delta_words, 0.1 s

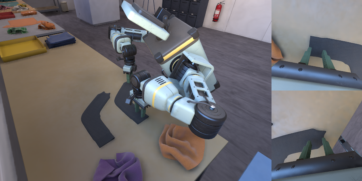R -41 588 881, -1 100 0, 30 1 96, 36. L 23 587 569, 1 100 0, -62 0 79, 36. Base. Camera 626, 0 61 79, 100 0 0

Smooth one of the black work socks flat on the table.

R right 1 down 13 near 3 tipaway 0 L right 3 down 14 tipaway 0 B500500500
